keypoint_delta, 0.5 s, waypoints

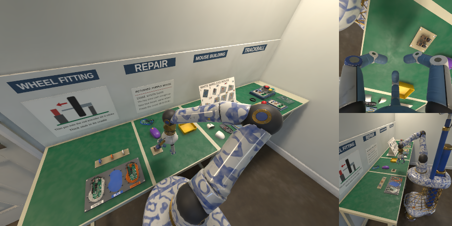R 0 609 382, -1 100 0, -35 -1 94, 39, tips 0 -27 132, 24 13 133, -24 14 133. Base. Camera 1563, 0 66 76, 100 0 0

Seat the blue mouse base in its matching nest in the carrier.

R452515614447495617482444602t500500500i500500500m500500500
